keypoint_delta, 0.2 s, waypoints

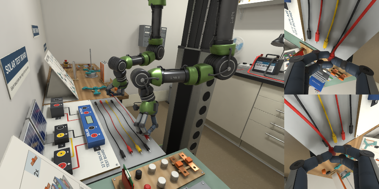R -163 366 863, -47 84 29, -88 -40 -26, 0, tips 0 -8 128, 12 12 131, -12 1 127. L 47 373 485, -3 85 -52, 70 39 60, 0, tips 0 8 128, 12 -12 131, -12 -3 127. Base. Camera 421, 3 37 93, 100 -8 0

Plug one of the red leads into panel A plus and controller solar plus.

R500472471515518453505514461t500507497i500487493m500498499 L491467467465515537472515531t500493496i500512494m500502499 B500500500
